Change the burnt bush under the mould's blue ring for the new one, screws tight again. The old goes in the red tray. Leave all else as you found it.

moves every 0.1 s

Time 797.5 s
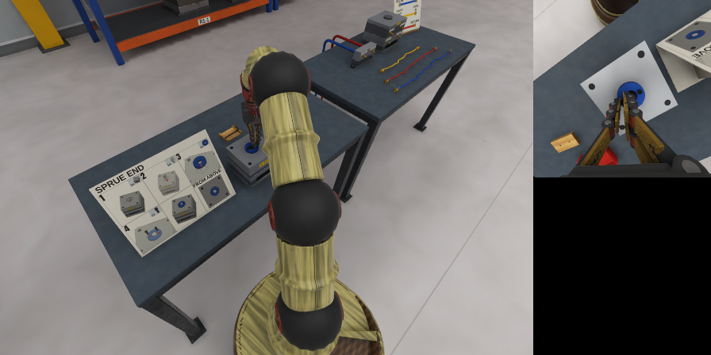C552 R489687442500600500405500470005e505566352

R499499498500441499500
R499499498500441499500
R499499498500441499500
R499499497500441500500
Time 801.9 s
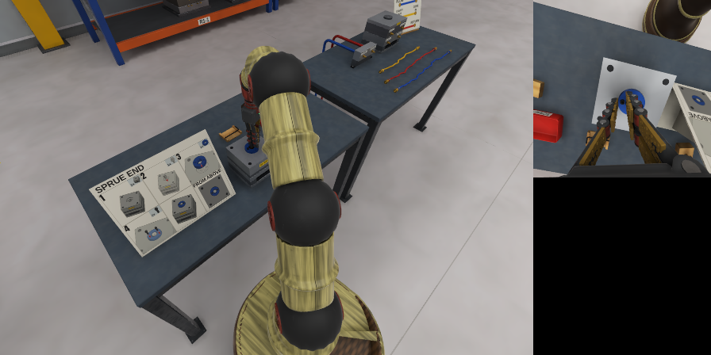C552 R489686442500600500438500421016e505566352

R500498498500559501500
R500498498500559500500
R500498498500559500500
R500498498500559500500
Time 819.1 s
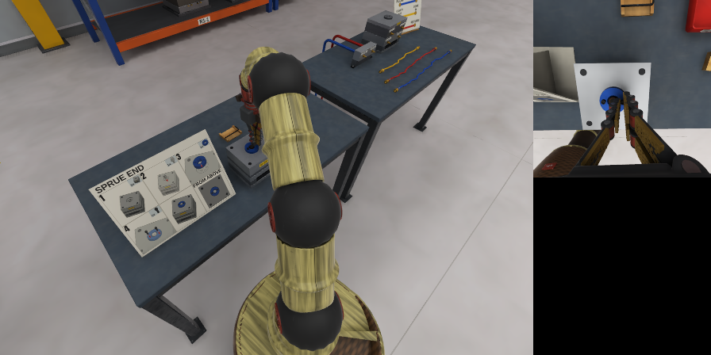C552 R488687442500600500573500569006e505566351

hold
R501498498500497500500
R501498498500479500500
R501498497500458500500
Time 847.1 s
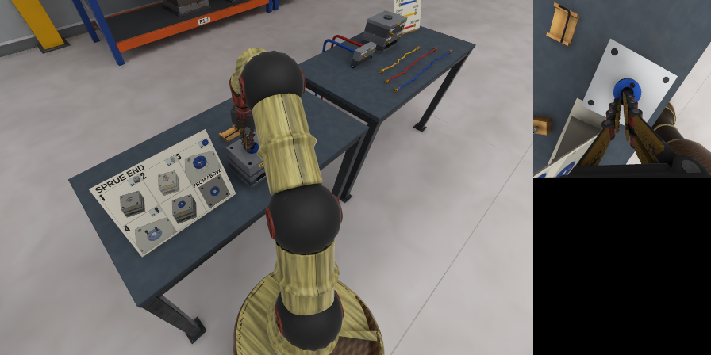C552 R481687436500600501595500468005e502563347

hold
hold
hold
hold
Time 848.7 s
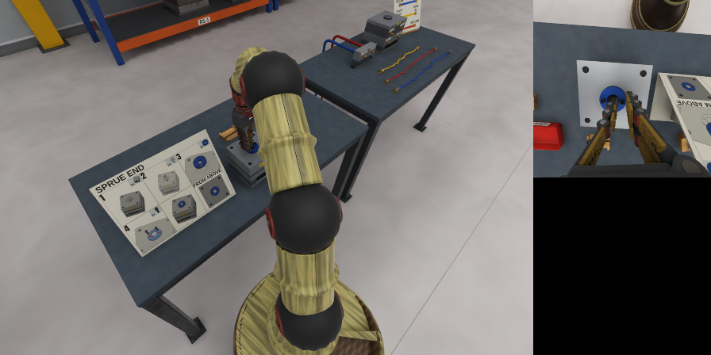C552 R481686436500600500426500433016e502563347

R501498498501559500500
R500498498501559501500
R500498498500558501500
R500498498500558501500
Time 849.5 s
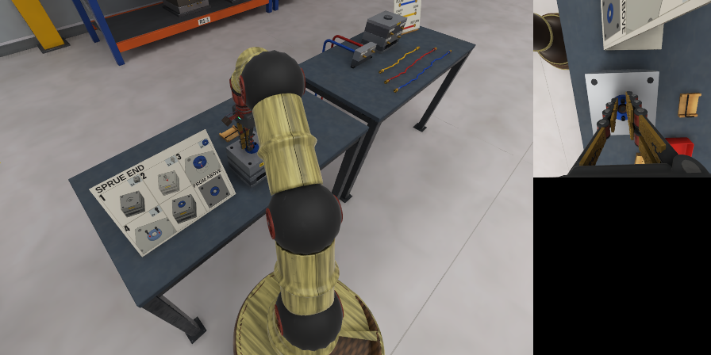C552 R481686436500600500433500574016e502563347

R500498497500559501500
R500498498501558500500
R499498498501558500500
R499499498500559500500
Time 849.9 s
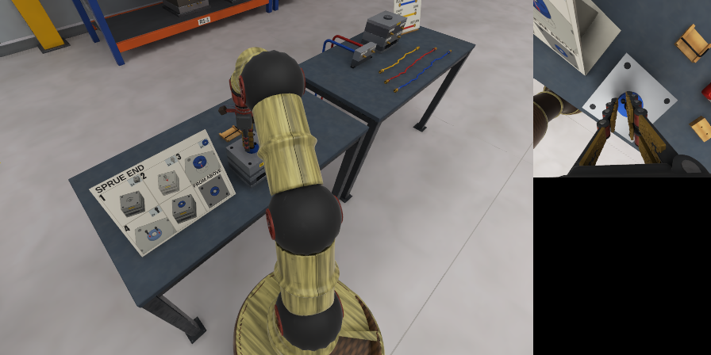C552 R481686435500600500520500598016e502563347

R499499499500557501500
R500500499500548501500
R500500499500537500484
R500499498500521500500
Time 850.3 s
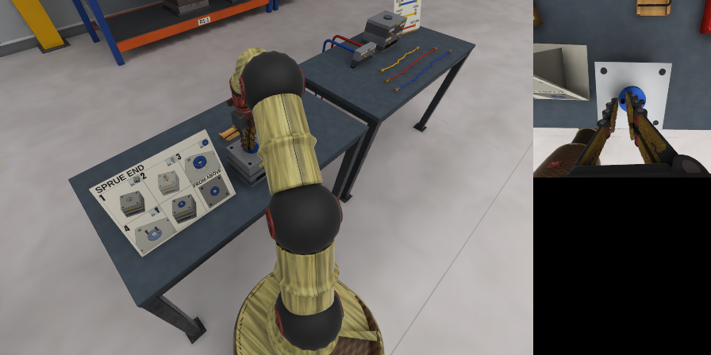C552 R481687435500600500571500571016e502563347

R500498499501508500500
R500498498
hold
hold
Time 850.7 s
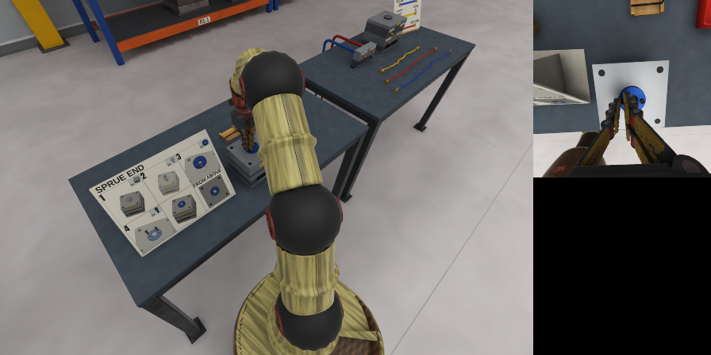C552 R481687436500600501575500566006e502563347

hold
hold
R501499498500498500500
R501498498499487500500
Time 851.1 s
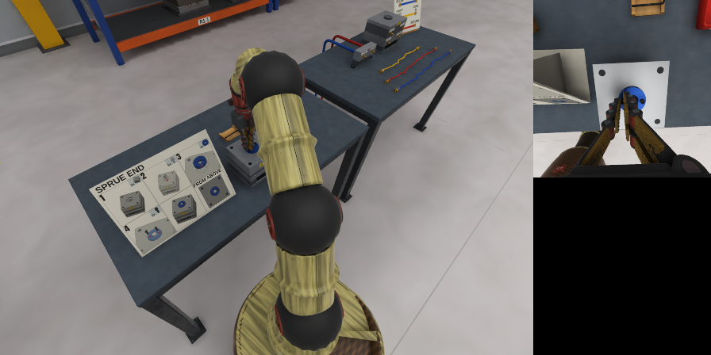C552 R481687436500600501574499567005e502563347

R501498498499473500500
R501498498500458499500
R501498498500448499500
R501498498500443499500
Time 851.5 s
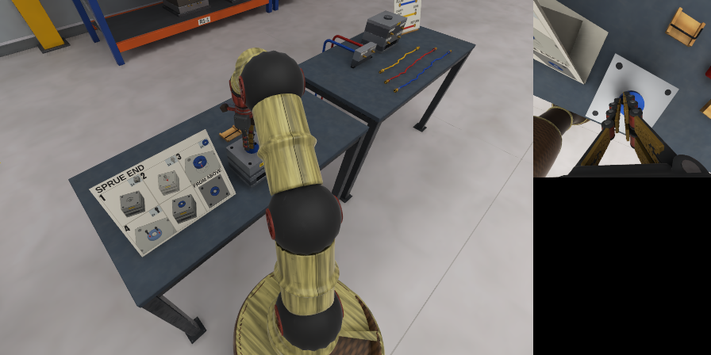C552 R481687435500600500521500598005e502563347

R501498498500441500500
R501498498500441500500
R501498498500441499500
R501498499500441499500
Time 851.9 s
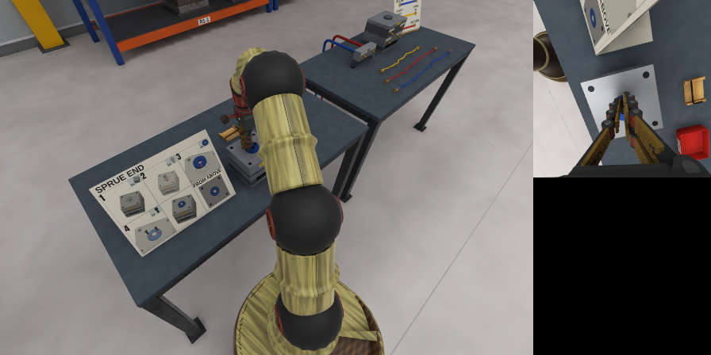C552 R481687435500600501441499581005e502563347

R501498499500441499500
R500498499499442499500
R500498499500442499500
R500498499500441499500
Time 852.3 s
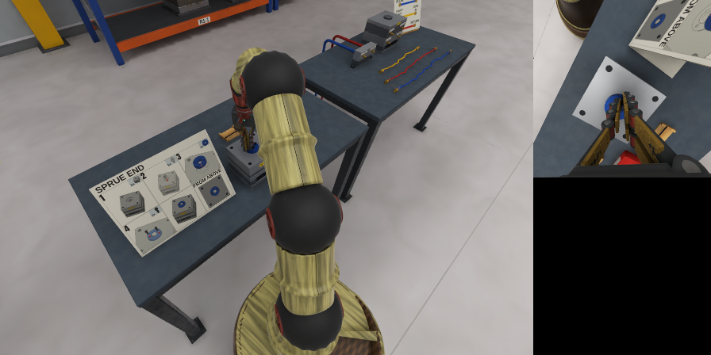C552 R481687436500600501401500512005e502563347

R500498499500441500500
R500498498500441499500
R500498498500441499500
R499498498500441499500
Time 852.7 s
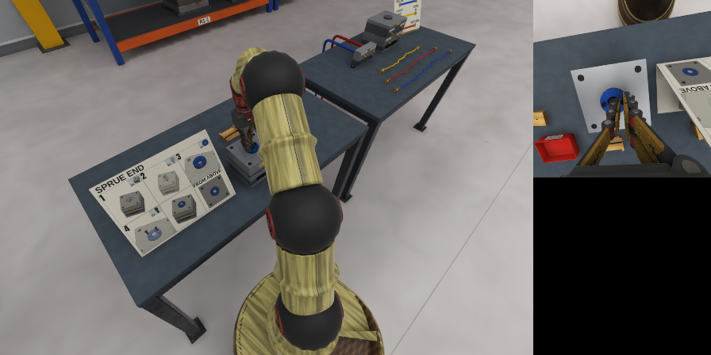C552 R481687436500600501425501434005e502563347

R499498498499441500500
R499499498500441500500
R499499497500442499500
R499499497500442499500
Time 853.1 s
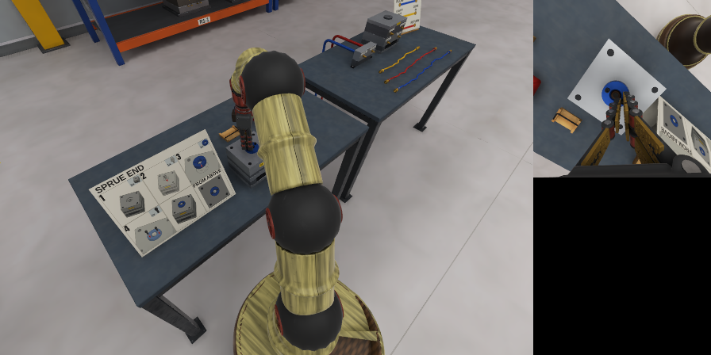C552 R481687436500600501498501400005e502563347

R499499497500441499500
R500499497500441500500
R500499497500441500500
R500499497499441499500
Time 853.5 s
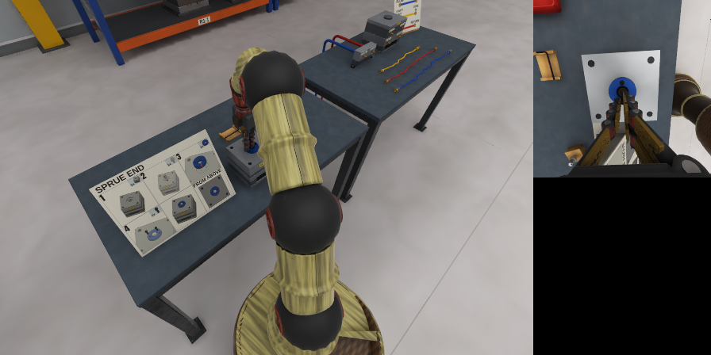C552 R481686436500600501573501432005e502563347

R500499497500445499500
R500499497500465499500
R501499497500486500500
hold
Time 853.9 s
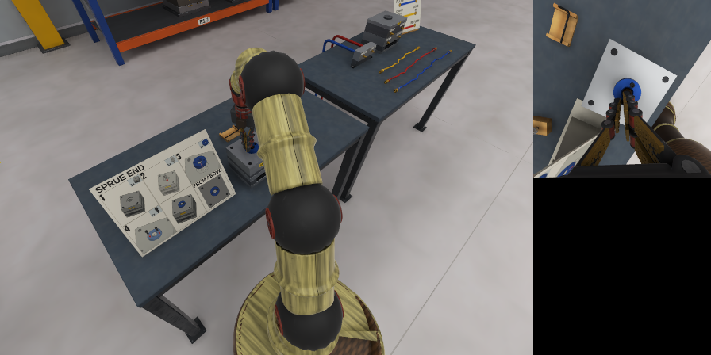C552 R481686436500600500595500468005e502563347

hold
R501499497500500500510
hold
hold
hold
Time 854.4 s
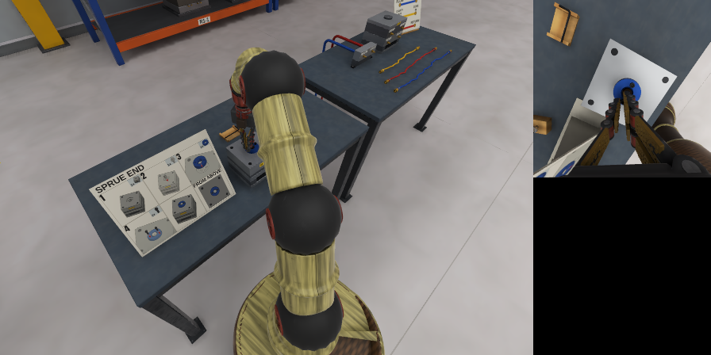C552 R481687436500600500595500469010e502563347

hold
hold
R499498499500504500500
R500497499500524500500
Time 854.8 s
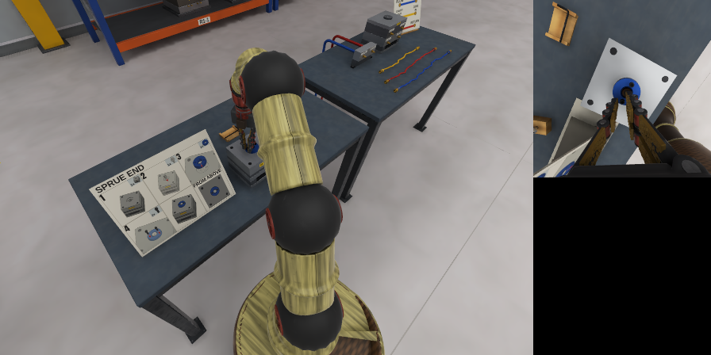C552 R481687436500600500594500466016e502563347

R500496499500545500500
R501495499500556500500
R501496499500558500500
R501497499500559501500
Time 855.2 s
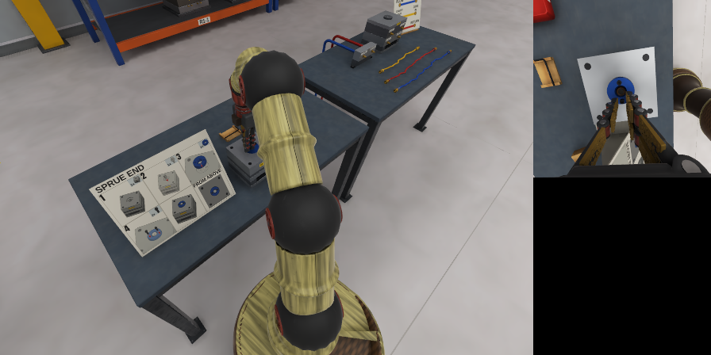C552 R481686436500600500550500413016e502563347

R500498499500559501500
R501498499500559500500
R501498498500559500500
R501498498500559500500
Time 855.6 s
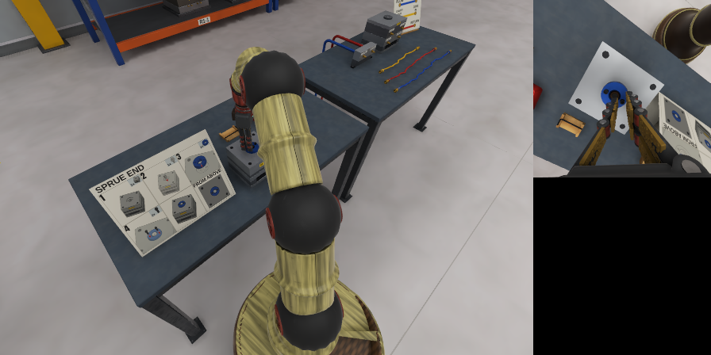C552 R481686436500600500469500405016e502563347

R500498498500558500500
R500498498500558500500
R500498498501559500500
R501498498501559500500
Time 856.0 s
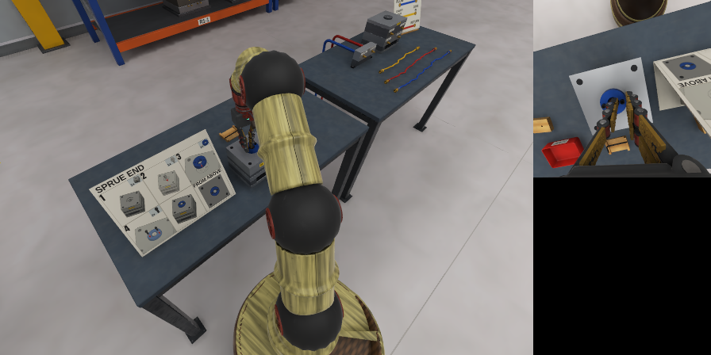C552 R481686436500600500409501459016e502563347

R501498498500559501500
R501499498500559501500
R500499498500559501500
R500498498500558500500
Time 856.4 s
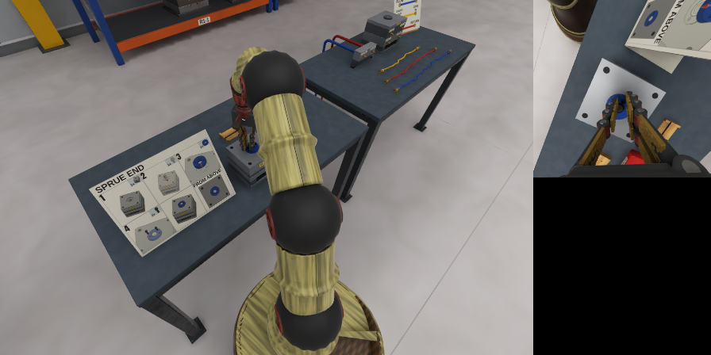C552 R481686436500600500409500541016e502563347

R500497498500558500500
R500498498500559500500
R499498498501559501500
R499498498501559501500
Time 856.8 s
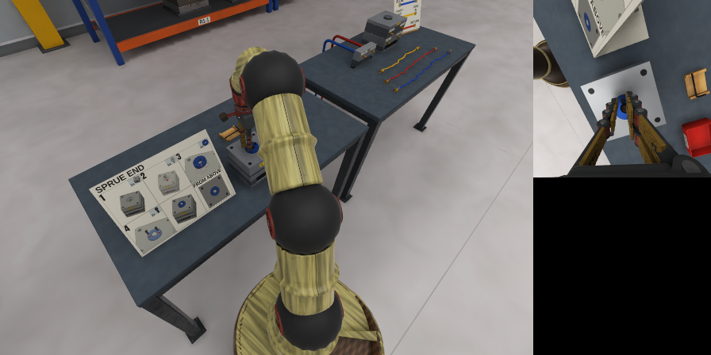C552 R481686436500600500468500595016e502563347

R499498498500559500500
R500499498500559500500
R500499499500557500500
R500500498501548501500
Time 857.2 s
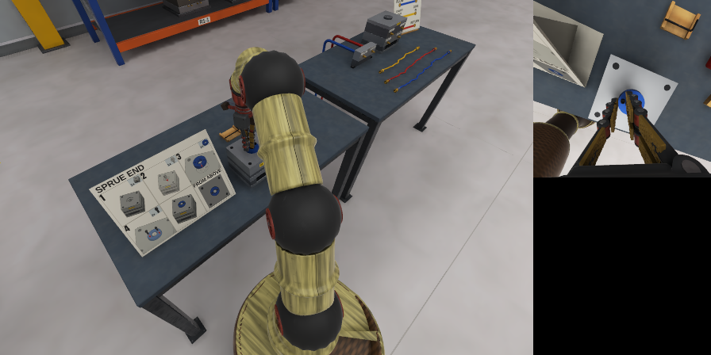C552 R481686435500600500540500592016e502563347

R500500498501537500484
R500499498500521500500
hold
hold
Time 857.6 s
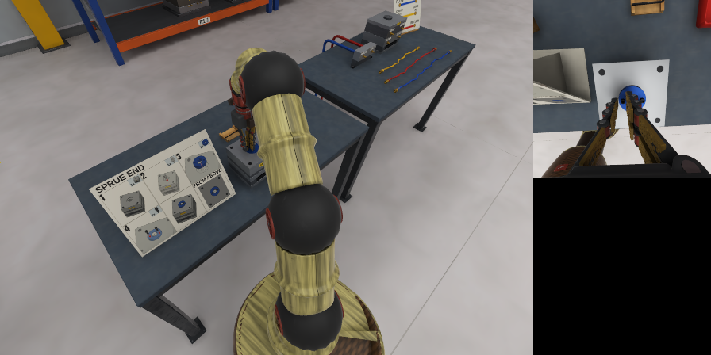C552 R481686435500600500575500566016e502563347

hold
hold
hold
hold
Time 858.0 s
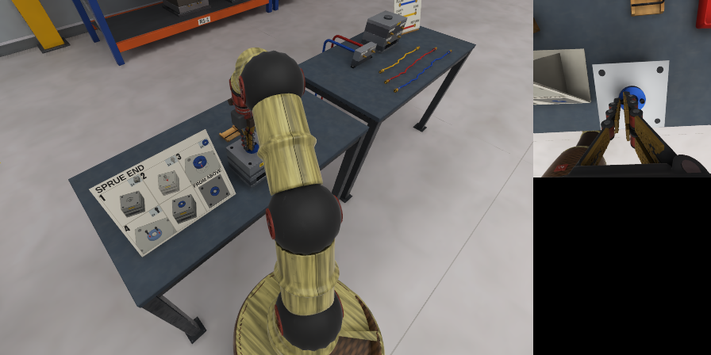C552 R481686435500600500575500566006e502563347

R501499498500496500500
R501499498500478500500
R501498498500457500500
R501498498500444499500
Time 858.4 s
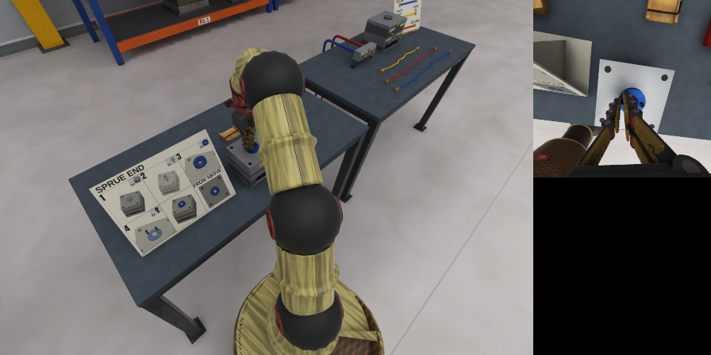C552 R481686436500600500553500585005e502563347

R501498498500441499500
R501498498500441499500
R501498498500442500500
R501498498500442500500
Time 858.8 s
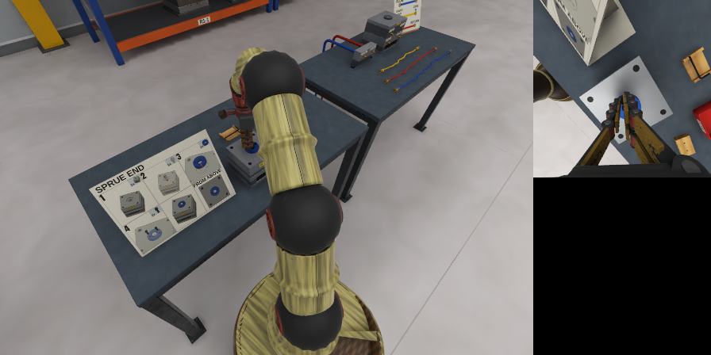C552 R481686435500600501482499598005e502563347

R501498499500441499500
R501498499500441499500
R500498499500441499500
R500498499500441499500
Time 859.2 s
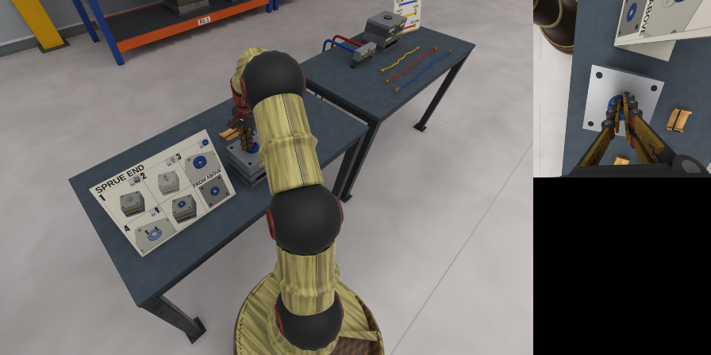C552 R481686436500600501410500544005e503563347

R500498499500441499500
R500498498500441499500
R500498498500442499500
R500498498500442499500
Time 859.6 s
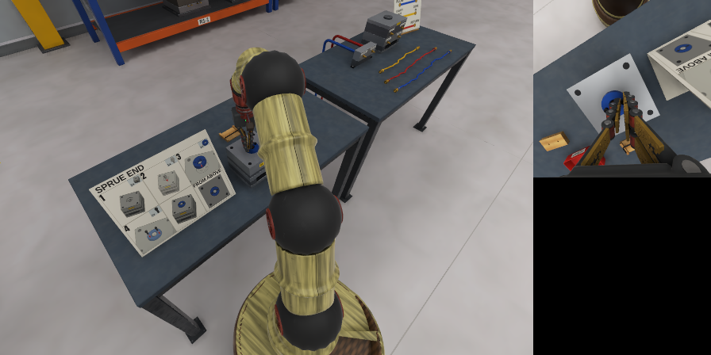C552 R481686436500600501407500463005e502563347

R499499498499441499500
R499499498499441499500
R499499498500441500500
R499499497500441500500
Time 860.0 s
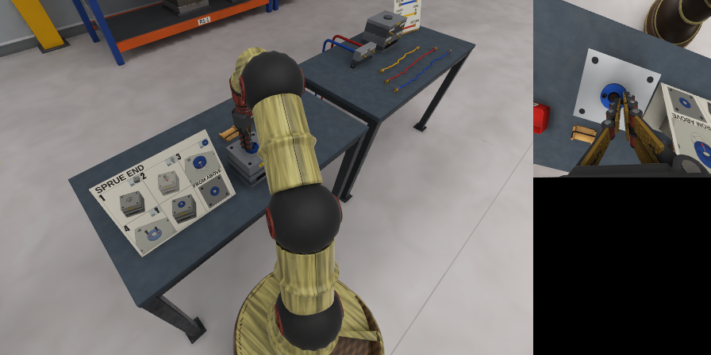C552 R481686436500600500455500411005e502563347

R499499497500441499500
R500499497500441499500
R500499497500441500500
R500499497500442500500
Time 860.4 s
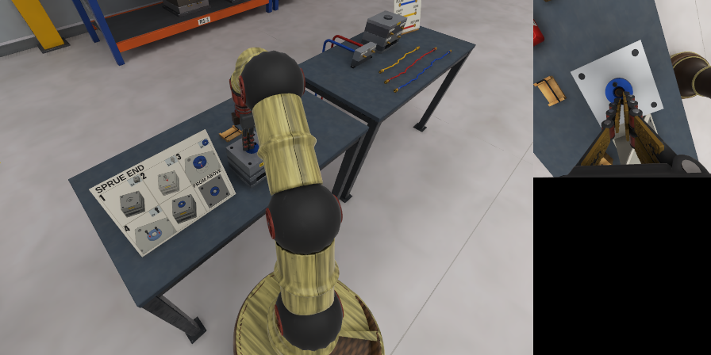C552 R481686436500600501546501411005e502563347

R500499497500442499500
R500499497500441499500
R500498497500445499500
R500498497500464500500
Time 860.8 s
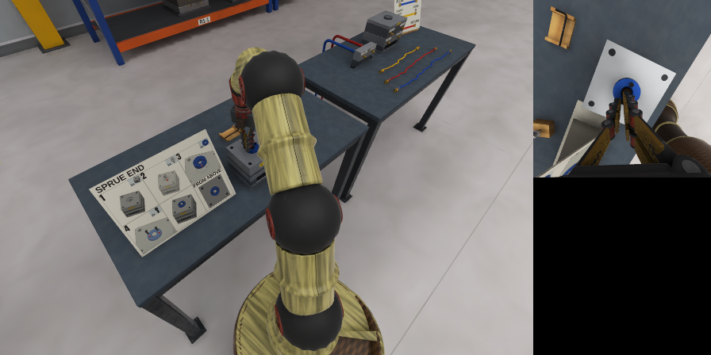C552 R481686436500600501596500472005e502563347

R501497497
R501496498
hold
hold
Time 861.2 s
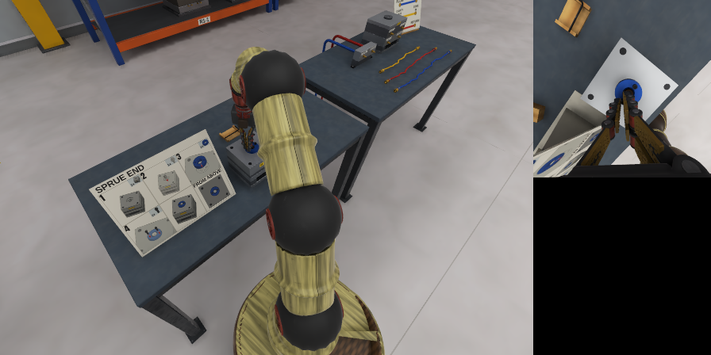C552 R481686436500600501599500485005e502563346

R500497498
R500498498500500500500
hold
hold
R500499499
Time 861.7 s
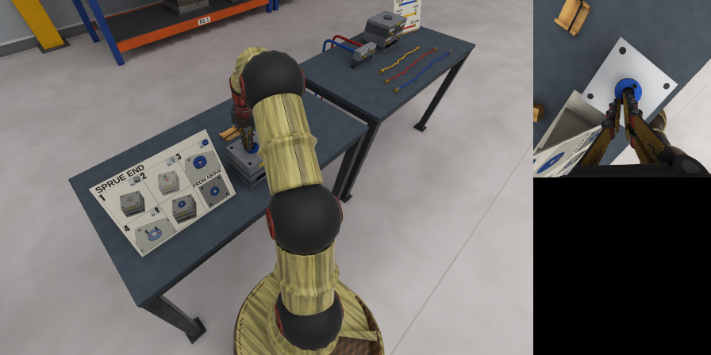C552 R481686436500600500599500485005e502563347

R500500499500500500510
hold
hold
hold
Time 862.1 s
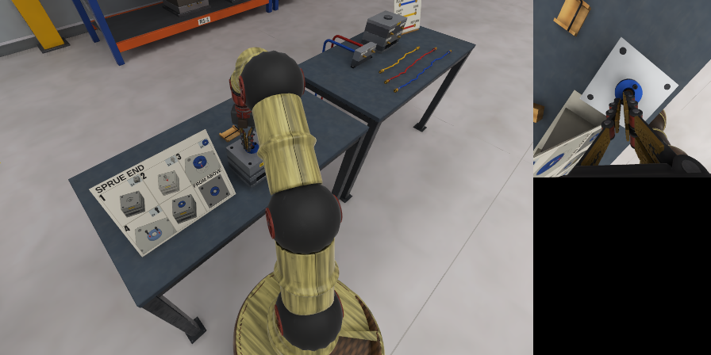C552 R481686436500600500599500485005e502563347

hold
hold
hold
hold
hold
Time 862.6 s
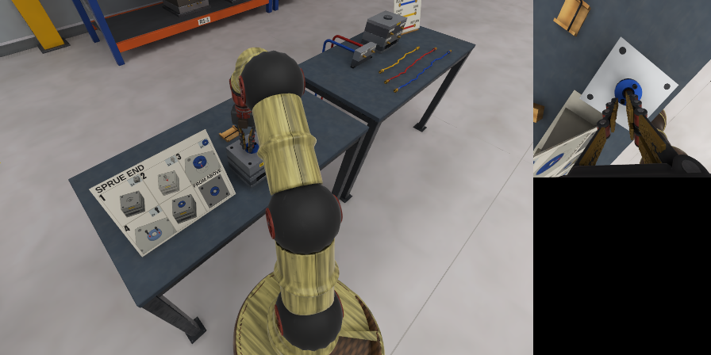C552 R481686436500600500599500485016e502563347

R501492499500502500500
R501488499500505500540
R502489500501512500540
R504495501500518500540
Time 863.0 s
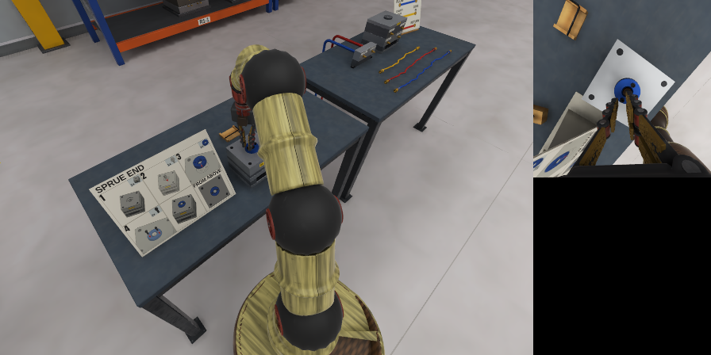C552 R481683436500600500597500477016e502562346

R505498503500524500540
R506498505500528500540
R506498504500528500540
R506497503501525500500
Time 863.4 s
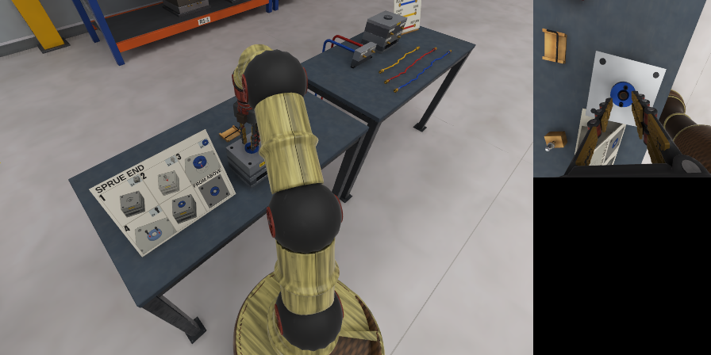C552 R483683438500600500582500443044e503563348

R504498501501520500500
R503498500500516500522
R502498500500509500500
hold
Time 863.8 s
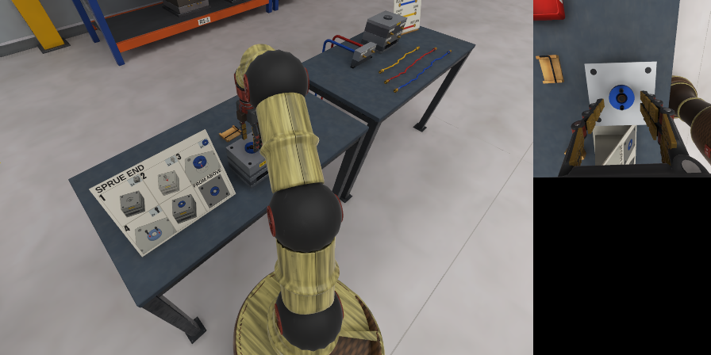C552 R485683439500600500567500426075e504564348

hold
R500499498
R500505498
R500511498
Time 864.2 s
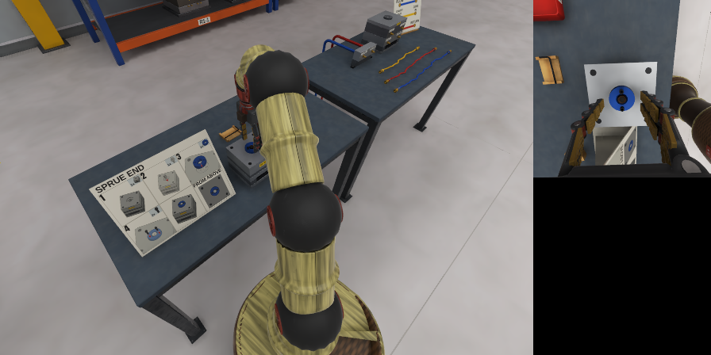C552 R485685439500600500567500426075e504564349

R500514498
R500510499500500500474
R500505498
hold
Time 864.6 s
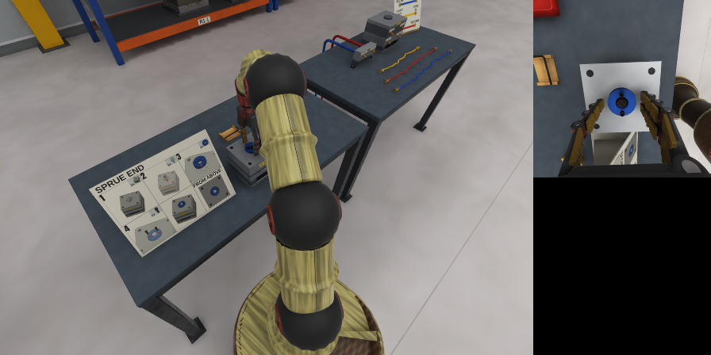C552 R485689439500600500567500426074e504566350

R500498498
hold
hold
hold
